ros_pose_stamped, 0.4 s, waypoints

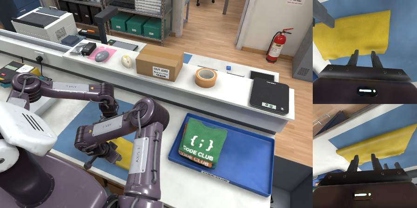R 396 74 79, 40 -5 -91, 28 96 7, 38. L 503 154 76, -4 1 -100, 31 95 0, 38. Base. Camera -15 -320 975, 64 28 -72, 40 -92 -1
right_pose: {position: {x: 0.3957, y: 0.0744, z: 0.0788}, orientation: {x: 0.146, y: 0.967, z: 0.004, w: 0.206}}
right_gripper: {position: 0.0380}
left_pose: {position: {x: 0.5032, y: 0.1536, z: 0.0757}, orientation: {x: -0.157, y: -0.987, z: -0.003, w: 0.019}}
left_gripper: {position: 0.0380}
base: {forward: 0.0000, left: 0.0000, turn_left: 0.000}

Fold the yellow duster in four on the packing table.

right_pose: {position: {x: 0.3925, y: 0.1071, z: 0.0561}, orientation: {x: 0.008, y: 0.970, z: -0.001, w: 0.241}}
left_pose: {position: {x: 0.4898, y: 0.1067, z: 0.0521}, orientation: {x: -0.010, y: -0.999, z: 0.000, w: 0.037}}
base: {forward: 0.0000, left: 0.0001, turn_left: 0.000}
